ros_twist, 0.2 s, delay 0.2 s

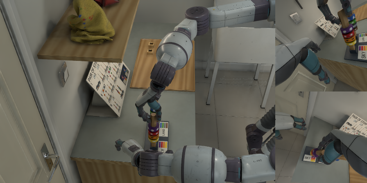R 683 321 239, -32 8 -94, 91 -24 -33, 26, tips 18 34 153, 34 78 154, 10 83 155. L 765 486 145, 17 -18 -97, -67 70 -25, 119, tips 22 14 152, 30 -130 154, 6 -130 154. Base. Camera 601 1229 1225, 12 -73 -67, -99 -12 -4

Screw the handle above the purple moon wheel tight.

right_twist: {linear: {x: 0.000, y: 0.000, z: 0.000}, angular: {x: 0.00, y: 0.00, z: 0.00}}
right_gripper: {position: 0.038}
right_thumb: {thumb_x: 0.001, thumb_y: 0.008, thumb_z: 0.000}
right_index: {index_x: 0.000, index_y: 0.000, index_z: 0.000}
right_middle: {middle_x: 0.000, middle_y: -0.006, middle_z: 0.000}
left_twist: {linear: {x: 0.000, y: 0.000, z: 0.000}, angular: {x: 0.00, y: 0.00, z: 0.00}}
left_gripper: {position: 0.119}
left_thumb: {thumb_x: 0.000, thumb_y: 0.000, thumb_z: 0.000}
left_index: {index_x: 0.000, index_y: 0.000, index_z: 0.000}
left_middle: {middle_x: 0.000, middle_y: 0.000, middle_z: 0.000}
cmd_vel: {linear: {x: 0.000, y: 0.000}, angular: {z: 0.00}}
